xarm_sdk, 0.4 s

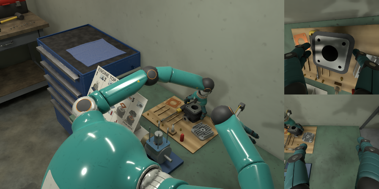R 463 -253 306, 70 6 -72, 8 -100 0, 126, tips 0 -75 146, 12 74 147, -12 74 147. L 676 100 67, 15 31 -94, -5 -95 -32, 111, tips 0 65 145, 12 -63 147, -12 -64 147. Base. Camera -290 -567 1017, 52 61 -60, 76 -65 0
right.set_servo_cartesian([462.6, -252.5, 306.5, 179.7, -44.3, 5.1])
right.set_gripper_position(850)
right.move_thumb(0.0, -75.0, 145.6)
right.move_index(11.5, 73.7, 146.7)
right.move_middle(-11.5, 73.7, 146.7)
left.set_servo_cartesian([675.5, 99.9, 67.3, -161.5, -7.1, -5.3])
left.set_gripper_position(746)
left.move_thumb(0.0, 64.6, 145.3)
left.move_index(11.5, -62.8, 146.8)
left.move_middle(-11.5, -63.6, 146.7)
base.move(0.0, 0.0, 0.0)

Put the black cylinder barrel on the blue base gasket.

right.set_servo_cartesian([462.5, -252.5, 306.0, 179.8, -44.2, 5.0])
right.move_thumb(0.0, -74.9, 145.6)
right.move_index(11.5, 73.6, 146.8)
right.move_middle(-11.5, 73.6, 146.7)
left.set_servo_cartesian([675.4, 99.9, 58.9, -161.5, -7.1, -5.4])
left.set_gripper_position(729)
left.move_thumb(0.0, 61.5, 145.3)
left.move_index(11.5, -61.0, 146.8)
left.move_middle(-11.5, -61.6, 146.7)
base.move(0.1, 0.0, 0.0)
